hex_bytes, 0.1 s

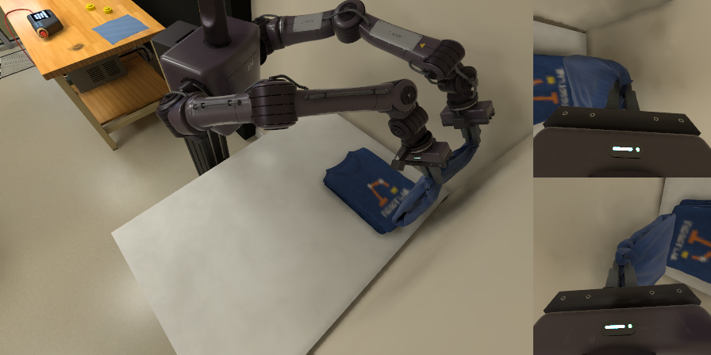R 469 587 372, 61 72 -32, -49 67 56, 7. L 624 575 500, 56 74 -38, 49 -66 -56, 8. Base. Camera 942, 0 84 54, 100 0 0

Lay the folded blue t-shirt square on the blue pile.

806809812800800800F3B7FA7FF8177F27FC7FBF4C800800800
